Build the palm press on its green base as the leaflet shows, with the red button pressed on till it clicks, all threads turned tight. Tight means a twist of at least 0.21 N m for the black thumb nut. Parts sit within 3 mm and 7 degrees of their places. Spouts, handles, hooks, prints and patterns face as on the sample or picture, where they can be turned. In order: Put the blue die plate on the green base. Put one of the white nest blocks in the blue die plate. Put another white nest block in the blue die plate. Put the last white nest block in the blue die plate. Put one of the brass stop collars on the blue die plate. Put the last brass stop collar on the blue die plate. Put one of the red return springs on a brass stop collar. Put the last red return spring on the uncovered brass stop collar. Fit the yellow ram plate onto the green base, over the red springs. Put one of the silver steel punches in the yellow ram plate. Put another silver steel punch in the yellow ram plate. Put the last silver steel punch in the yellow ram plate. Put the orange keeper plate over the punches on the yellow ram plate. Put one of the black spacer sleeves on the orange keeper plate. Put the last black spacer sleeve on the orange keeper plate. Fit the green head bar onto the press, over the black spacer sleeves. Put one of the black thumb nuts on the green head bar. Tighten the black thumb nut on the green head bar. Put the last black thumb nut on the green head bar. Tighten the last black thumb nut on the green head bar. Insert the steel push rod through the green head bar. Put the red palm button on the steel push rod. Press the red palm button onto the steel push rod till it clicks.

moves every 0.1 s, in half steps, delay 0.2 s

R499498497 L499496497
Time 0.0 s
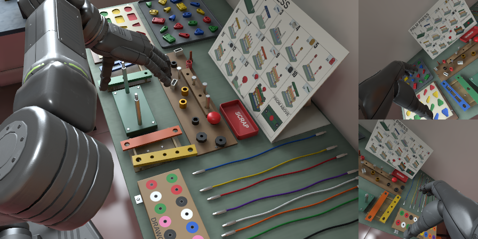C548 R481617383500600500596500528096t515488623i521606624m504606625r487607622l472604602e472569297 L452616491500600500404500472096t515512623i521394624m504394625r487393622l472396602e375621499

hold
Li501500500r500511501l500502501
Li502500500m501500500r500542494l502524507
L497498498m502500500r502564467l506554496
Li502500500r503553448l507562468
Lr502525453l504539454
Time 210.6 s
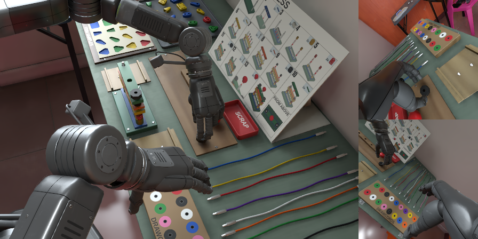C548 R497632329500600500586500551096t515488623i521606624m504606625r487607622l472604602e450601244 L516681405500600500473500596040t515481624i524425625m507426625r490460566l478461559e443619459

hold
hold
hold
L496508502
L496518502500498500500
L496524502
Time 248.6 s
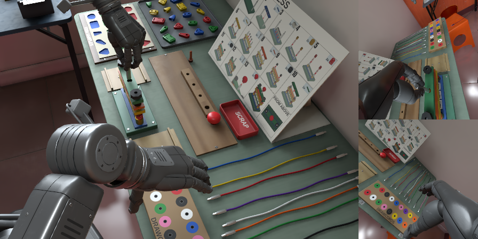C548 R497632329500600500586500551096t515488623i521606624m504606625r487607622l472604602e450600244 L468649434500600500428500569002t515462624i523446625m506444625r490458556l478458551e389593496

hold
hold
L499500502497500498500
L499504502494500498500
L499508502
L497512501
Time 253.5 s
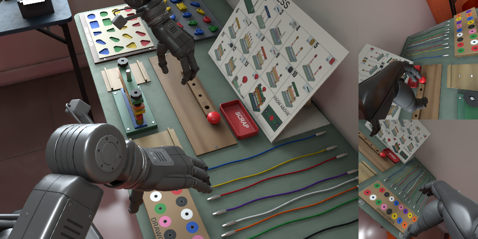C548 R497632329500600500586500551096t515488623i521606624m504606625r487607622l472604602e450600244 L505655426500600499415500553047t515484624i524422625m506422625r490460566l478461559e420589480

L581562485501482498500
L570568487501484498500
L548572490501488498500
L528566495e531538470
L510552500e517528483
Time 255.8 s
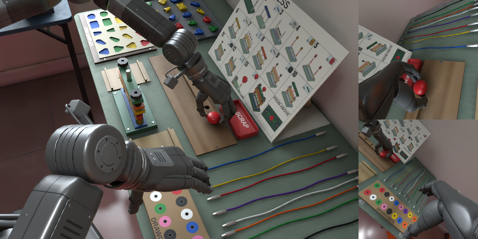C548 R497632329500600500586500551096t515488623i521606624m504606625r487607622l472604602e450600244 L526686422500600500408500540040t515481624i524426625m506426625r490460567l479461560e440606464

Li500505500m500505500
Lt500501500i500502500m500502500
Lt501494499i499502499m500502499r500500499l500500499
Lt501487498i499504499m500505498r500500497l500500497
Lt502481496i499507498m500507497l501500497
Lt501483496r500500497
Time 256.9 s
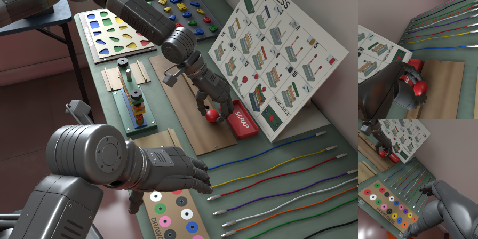C548 R497632329500600500586500551096t515488623i521606624m504606625r487607622l472604602e450600244 L524683422500600500408500540031t515477624i524431625m506431625r490460561l479460555e437602467

L418426516t501483496r500499497l500500498e435448552
L414428518e426466558
L414428518
L409430519r500499499l500499499
L410432518
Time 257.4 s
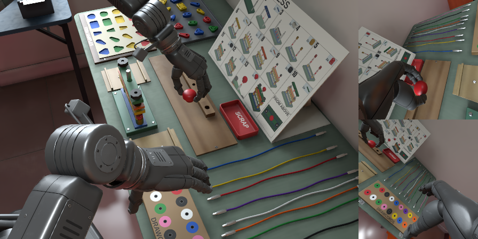C548 R497632329500600500586500551096t515488623i521606624m504606625r487607622l472604602e450600244 L504664426501600500408501540031t515477624i524431625m506431625r490459558l479460552e419588481

L406434520e413478537
L403438520r499499499l500499499e407484535
L407450518e412498532
L414466516e420510527
L433486512e439516521
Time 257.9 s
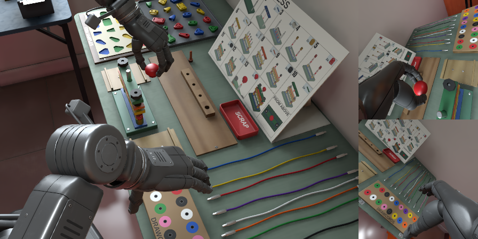C548 R497632329500600500586500551096t515488623i521606624m504606625r487607622l472604602e450600244 L480647431501600500408501540031t515477624i524431625m506431625r490458557l478458551e395584491

L464510507e472516512
L485518504e492508504
hold
L497502501499500502500
L498498499
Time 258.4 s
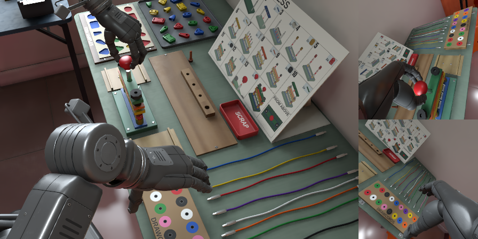C548 R497632329500600500586500551096t515488623i521606624m504606625r487607622l472604602e450600244 L468647434500600500408500540031t515477624i524431625m506431625r490458556l478458551e387586494

hold
hold
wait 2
L498500499501500498500
L499502497499500497500e503512502
L499506497e501516506
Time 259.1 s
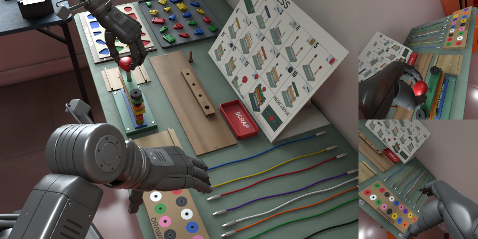C548 R497632329500600500586500551096t515488623i521606624m504606625r487607622l472604602e450600244 L468647434500600500408500540031t515477624i524431625m506431625r490458556l478458551e387587494

L499510502e501518506
L499512502
L497512501
hold
L498500499
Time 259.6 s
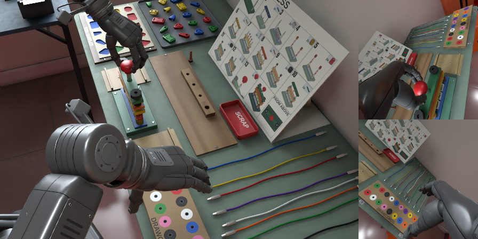C548 R497632329500600500586500551096t515488623i521606624m504606625r487607622l472604602e450600244 L469650433501600499408501540031t515477624i524431625m506431625r490458556l478458551e388590495

hold
hold
Lt500487497i499507499m500506498r500499500
Lt500496499i500502499m500502499
Lt500501500i500499500m500499500r500501500
Lt500501500m500499500r500501500
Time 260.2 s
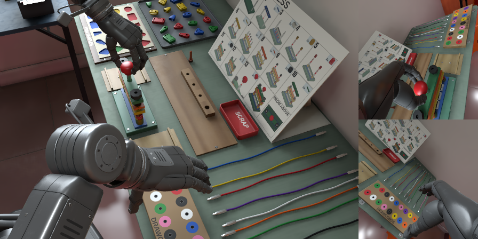C548 R497632329500600500586500551096t515488623i521606624m504606625r487607622l472604602e450600244 L469651433501600499408501540031t515477624i524431625m506431625r490458556l478458551e388590495

Lt500501500i500498500m500498500
Lt500502500i500497500m500498500
Lt500504500i500495500m500495500r500500501l500501501
Lr500502503
Lt500502500r500501506l501502505
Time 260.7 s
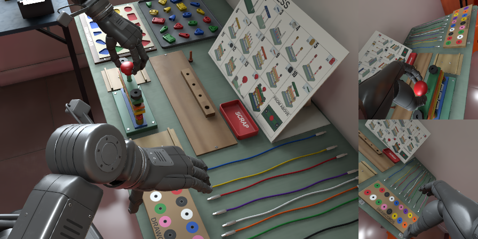C548 R497632329500600500586500551096t515488623i521606624m504606625r487607622l472604602e450600244 L469650433501600499408501540037t515480624i524428625m506428625r490458556l478458551e388590495

Ll501501504
Lr500500503l501501506
L497488501r500500502
L497476501r500500502l500501504
L498470499502500501500r500500502l500500502
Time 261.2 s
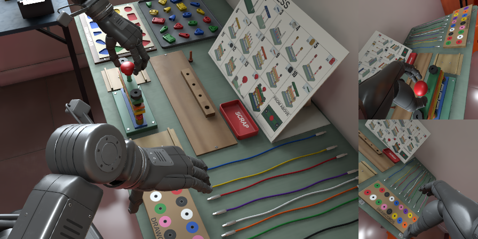C548 R497632329500600500586500551096t515488623i521606624m504606625r487607622l472604602e450600244 L469650433501600499408501540043t514483624i524425625m506424625r490460562l479460557e388590495

L498472499r500500502l500500501
L498482499r500500502
hold
hold
hold
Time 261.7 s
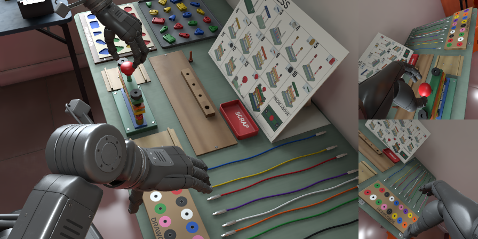C548 R497632329500600500586500551096t515488623i521606624m504606625r487607622l472604602e450600244 L469645433500600500408500540043t514483624i524425625m506424625r490460566l478461559e387588495

L497498501t501495500i500505500m500505500
hold
Lt500495500i500505500m500505500
L497498501t500496500i500505500m500505500
L497504501t500496500i500505500m500505500
L497510501t500496500i500505500m500505500
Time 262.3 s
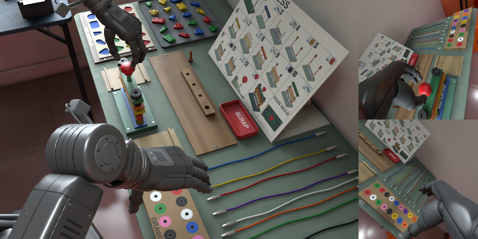C548 R497632329500600500586500551096t515488623i521606624m504606625r487607622l472604602e450600244 L468645434500600500408500540032t515477624i524430625m506430625r490460566l478461559e387588495

L497514501t500496500i500505500m500505500
L499514502t500496500i500505500m500505500
L498514499t500496500i500505500m500505500
L496516499t500496499i499502499m500502499
L494522501t501492498i499502499m500503499r500500499l501500499
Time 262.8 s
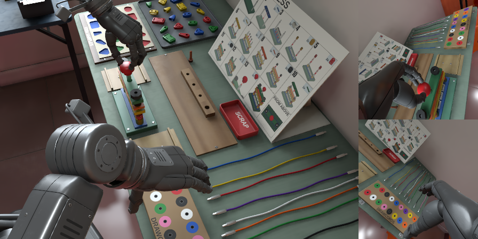C548 R497632329500600500586500551096t515488623i521606624m504606625r487607622l472604602e450600244 L469647433501600500408501540022t515474625i524438626m506436626r490460566l478461559e387590495

L496526502r500500498l501500498
L496524502499500504500m500504499r500500497
Ll500500498
hold
hold
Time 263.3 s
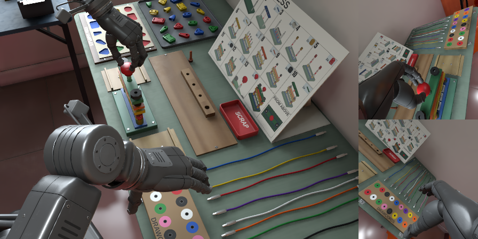C548 R497632329500600500586500551096t515488623i521606624m504606625r487607622l472604602e450600244 L469648433502600500408502540022t515473624i524437625m506435625r490460563l479461557e388590495

L495526504
L495528504
L493530503
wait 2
L494520505
L494508505
L495490504e498488496
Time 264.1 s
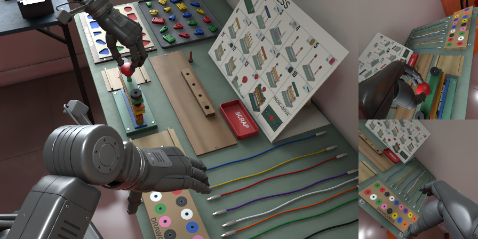C548 R496632329500600500586500551096t515488623i521606624m504606625r487607622l472604602e450600244 L469648433502600500408502540022t515473624i524437625m506435624r490460563l479461557e388590495

L496472502
L497464501i500503499
L496470499t500497500i500503500m500502500r500499499
L498482499t499503502i500500501m500500501r500500503l500500503
Lt499500501i500502501m500502501
